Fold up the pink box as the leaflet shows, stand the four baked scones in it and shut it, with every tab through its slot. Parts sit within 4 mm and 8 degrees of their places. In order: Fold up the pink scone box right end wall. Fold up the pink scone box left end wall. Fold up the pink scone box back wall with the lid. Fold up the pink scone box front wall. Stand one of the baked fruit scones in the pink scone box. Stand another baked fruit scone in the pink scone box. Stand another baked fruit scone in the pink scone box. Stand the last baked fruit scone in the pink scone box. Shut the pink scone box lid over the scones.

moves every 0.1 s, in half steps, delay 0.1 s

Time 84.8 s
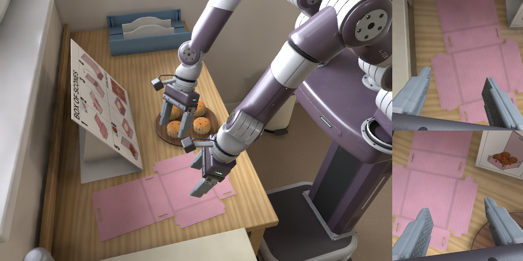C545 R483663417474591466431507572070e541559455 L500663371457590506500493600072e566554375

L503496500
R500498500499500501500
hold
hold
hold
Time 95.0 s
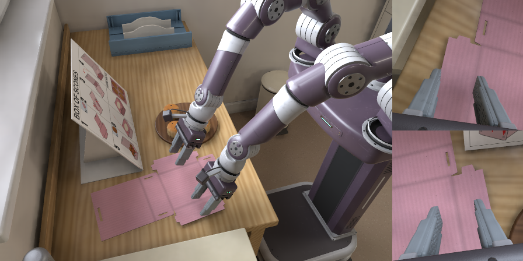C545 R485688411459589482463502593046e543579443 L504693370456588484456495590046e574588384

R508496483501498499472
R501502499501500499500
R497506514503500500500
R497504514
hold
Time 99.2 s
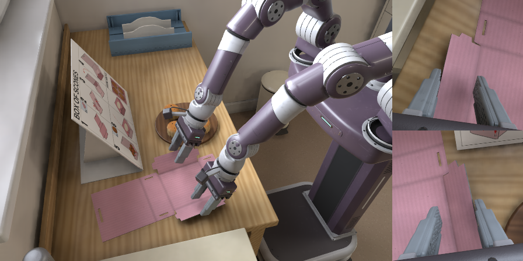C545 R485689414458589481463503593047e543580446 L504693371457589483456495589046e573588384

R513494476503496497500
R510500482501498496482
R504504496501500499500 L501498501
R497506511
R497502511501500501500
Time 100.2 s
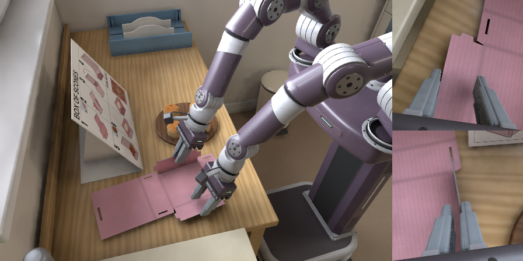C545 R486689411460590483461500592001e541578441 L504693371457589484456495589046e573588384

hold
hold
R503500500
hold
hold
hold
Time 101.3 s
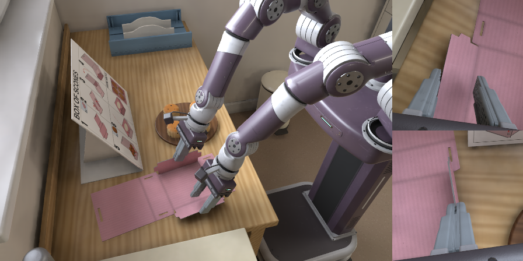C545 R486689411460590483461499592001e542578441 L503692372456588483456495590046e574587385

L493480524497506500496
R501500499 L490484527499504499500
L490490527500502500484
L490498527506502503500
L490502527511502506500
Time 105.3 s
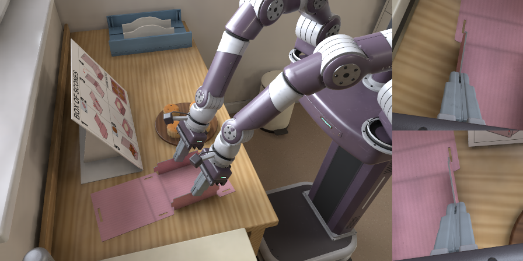C545 R486689410460590483461500592001e541578441 L501688378457588482460500592001e573586388

hold
hold
L500500500500500500521
hold
hold
hold
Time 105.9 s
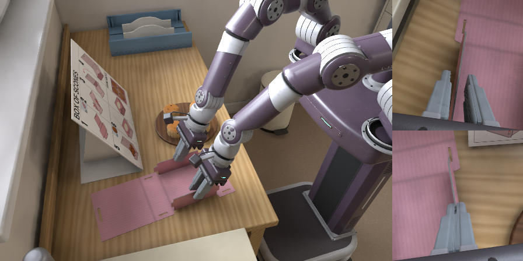C545 R486689410460590483461500592001e541578441 L501688378457588481461500592022e573586388

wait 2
L503478500500510506500
L501458496500520508490
R503498500 L496454479500526511500
R501494501499500501500 L487466462500530514489
R504490501497500508500 L473480448500530514500
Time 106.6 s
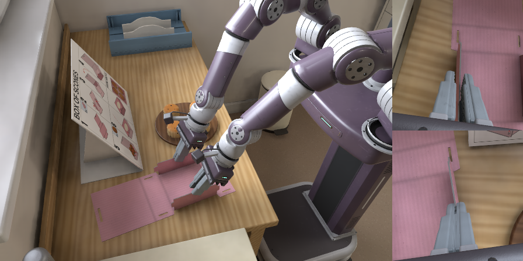C545 R486689410460590483461500592001e541578441 L500681375449585489475498597000e576581385

R508486503494500517500 L462488442500528511500
R511484506492500523500 L452492441500526511500
R516482510489500525500 L438494444500528514500
R520488514490502527500e577546548 L429494449500530514500
R518492515492502525500e543518522 L431496459500526514500
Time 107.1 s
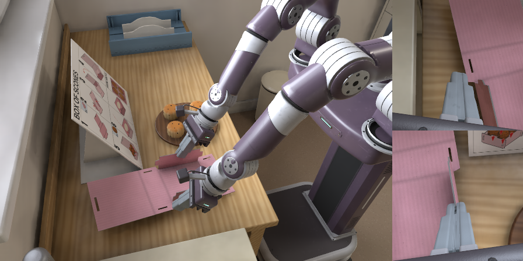C545 R489684412444580477461500592001e557585451 L487679360438579505503496600000e566579371

R516492507492500523500 L436496468500522511500
R516492504490498521500 L436496473500522511500
R520492508487500527500 L424494475500526514500
R524492510486500531500 L407492478500532517500
R520494508490500524500e496506487 L411494493501532516500
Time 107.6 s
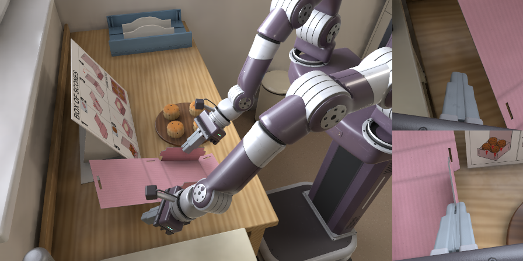C545 R493681413427561469461500592001e564586454 L467678352433571521527496596000e555588360

Re493502490 L425496513500528514500
L446494528500522514500
L469490534500516511500
L499460533500512506500
R503502503 L527428530500512503500
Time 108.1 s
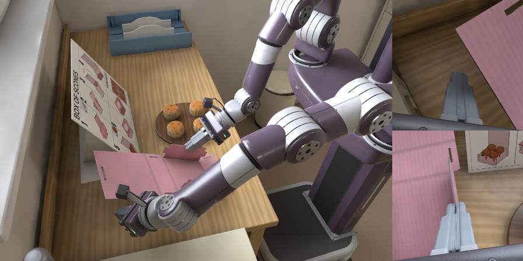C545 R494680414423555467461500592001e563586452 L452677356433565537548500588000e548607357

L548414528500516503500
L561420532500518500500
L571438539501520499500
Re493500496 L581458544501524499500
L577488542499522499500
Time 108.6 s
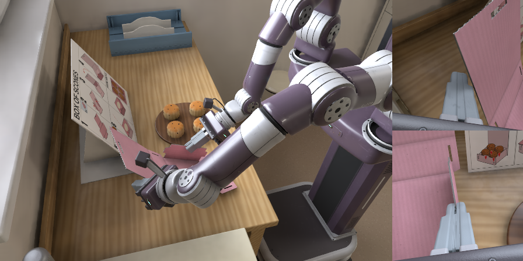C545 R494680414423555468461500592001e563587452 L467658364439564546561500580000e555584359

L564514535500518497500
L547536527501514499500
L531544517501508499500
L520544511
L513536507
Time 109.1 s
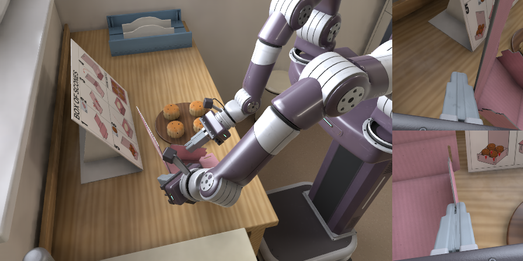C545 R494681414423555467461500592001e563586451 L480664371445564554570500572000e558579360

R501500501 L517526508
L523520511
L524514513
L523512511500498500500
L517508506
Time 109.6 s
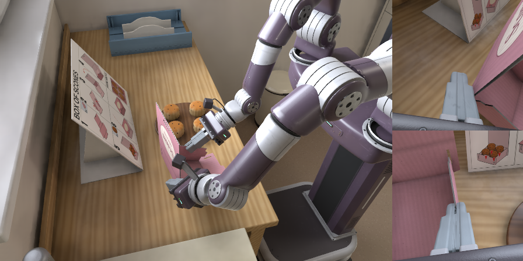C545 R494681414423555468461500592001e563586451 L485671373445564554570500572000e558581360

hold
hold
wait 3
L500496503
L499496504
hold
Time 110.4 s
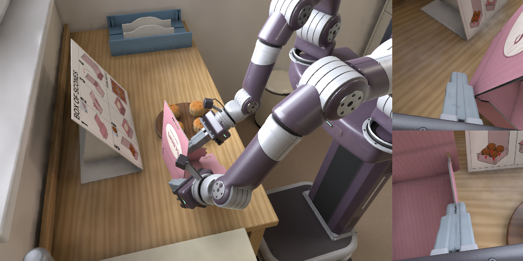C545 R494681414423555468461500592001e563586451 L486671373445564553569500572000e559581360

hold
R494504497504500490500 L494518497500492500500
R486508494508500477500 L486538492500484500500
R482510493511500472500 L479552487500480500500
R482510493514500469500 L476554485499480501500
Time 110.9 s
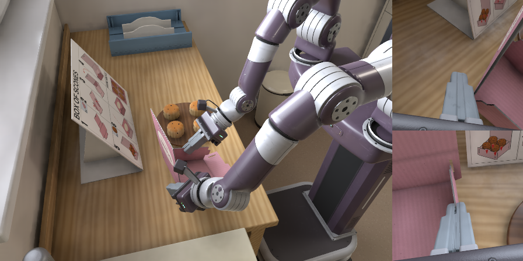C545 R492682413429564470461500592001e561585451 L484677372441564549564499577000e558584360

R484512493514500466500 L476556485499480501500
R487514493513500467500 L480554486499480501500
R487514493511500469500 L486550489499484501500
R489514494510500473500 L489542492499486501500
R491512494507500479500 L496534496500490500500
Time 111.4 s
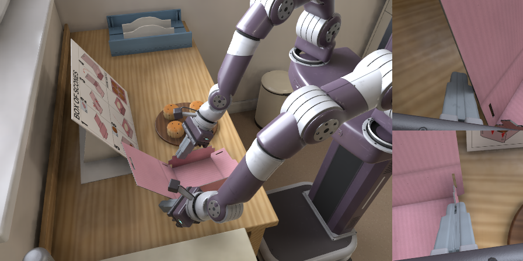C545 R488687411452585480461500592001e549579445 L478691368434564539551500586000e554597360

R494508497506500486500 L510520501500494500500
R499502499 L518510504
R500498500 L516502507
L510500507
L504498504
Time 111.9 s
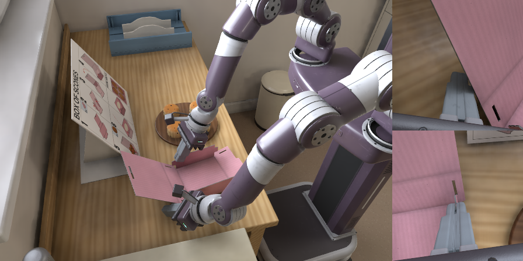C545 R487689411460590484461499592001e539576440 L480696369433564537548500588000e555600361

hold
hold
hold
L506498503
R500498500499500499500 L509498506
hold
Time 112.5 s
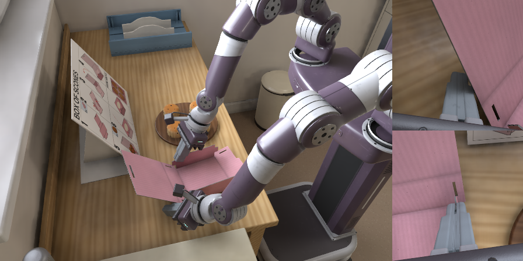C545 R487689411459590483461500592001e539576440 L481696369433564537548500588000e555600361

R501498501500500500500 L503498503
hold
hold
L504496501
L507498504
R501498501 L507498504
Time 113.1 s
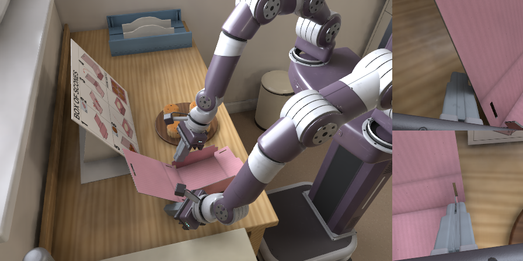C545 R486689410460590483461500592001e539576440 L482696369433564537548500588000e555600361

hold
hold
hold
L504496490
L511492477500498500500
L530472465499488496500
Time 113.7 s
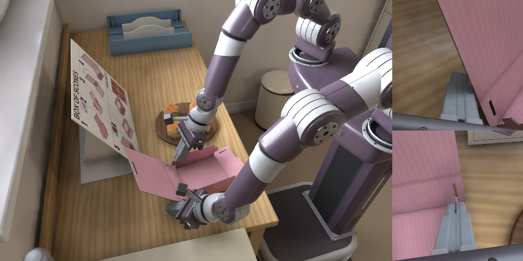C545 R486689410460590483461500592001e539576440 L482696369433564537548500588000e556599361

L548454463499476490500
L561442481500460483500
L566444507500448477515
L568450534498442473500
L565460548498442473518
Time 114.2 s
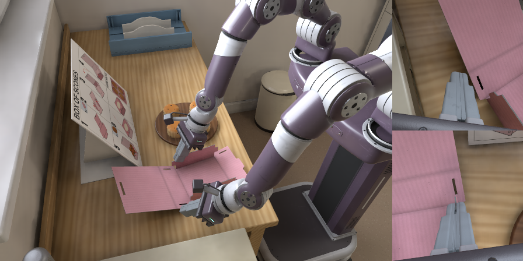C545 R486689410460590483461500592001e539576440 L495685363433572517521496598012e565581365

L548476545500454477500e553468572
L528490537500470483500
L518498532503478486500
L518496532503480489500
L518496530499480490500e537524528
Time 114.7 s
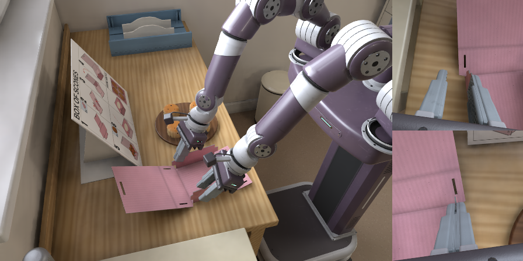C545 R486689410460590483461500592001e539576440 L506679372445583494484496599030e580576382

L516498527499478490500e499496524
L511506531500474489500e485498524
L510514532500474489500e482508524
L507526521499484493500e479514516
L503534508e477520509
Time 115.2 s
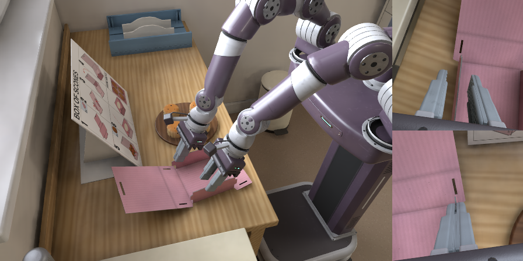C545 R486689410460590483461500592001e539576440 L509680380456588482462500593030e584580389

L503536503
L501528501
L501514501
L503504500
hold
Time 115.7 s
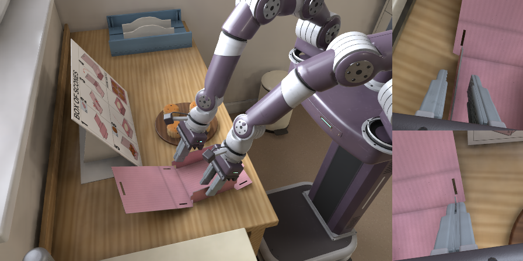C545 R486689410460590483461500592001e539576440 L509688381457588481460501592030e580585390

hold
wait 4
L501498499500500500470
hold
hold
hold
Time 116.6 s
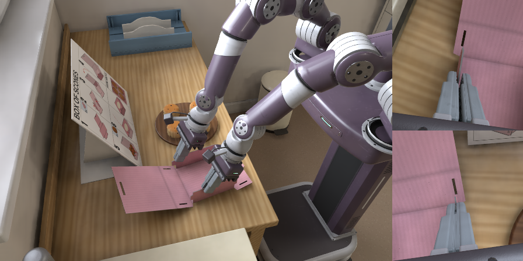C545 R486689410460590483461500592001e539576440 L509688381457588481460500592001e580585390

R501498501500500500540
R501498501500500500540
R503500503500500500540
R503500503500500500525
hold
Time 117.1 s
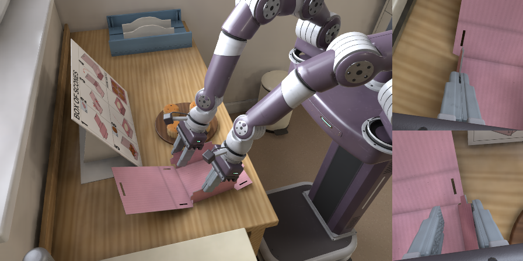C545 R486689411460590483461500592041e539576440 L509688381457588481460500592001e580585389

R503498500
L497498500
L484498493e475496494
R500496500 L469498486e458496492
L455500480
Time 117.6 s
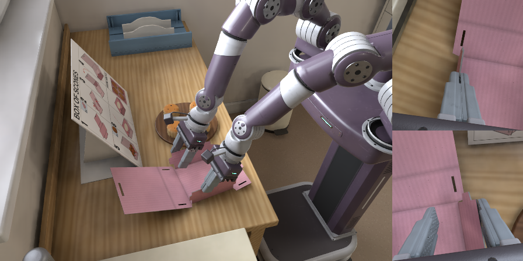C545 R487689410460590483461500592056e539576440 L508688380457588481460500592001e578585389

R501498501 L450500479
L460498483
L472498486
L484500493
hold
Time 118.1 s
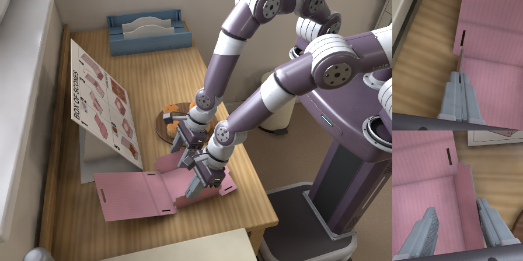C545 R486689410460590483461500592056e539576440 L497688375457588481460500592001e568585387

hold
R503498500500500500460
R501498501500500500460
R501498501500500500460
R501498501500500500474
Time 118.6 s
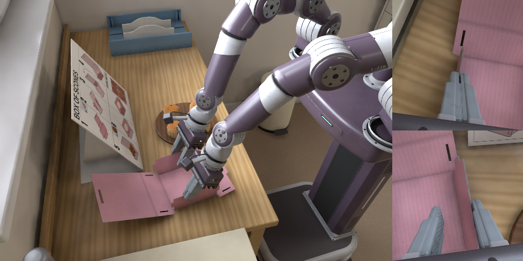C545 R486688410460590483461500592026e539576440 L496688375457588481460500592001e567586387

hold
hold
R501500501
hold
R501502501 L503498500499500499521
hold
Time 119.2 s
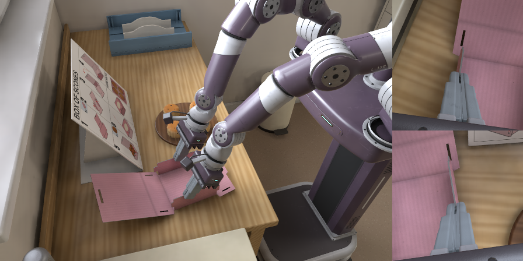C545 R486688410460590483461500592001e538576440 L496688375457588481460500592001e567586387

L501498501
hold
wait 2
L503476500501510504500
R501500501 L501456496501522510490
L496454476501534516500
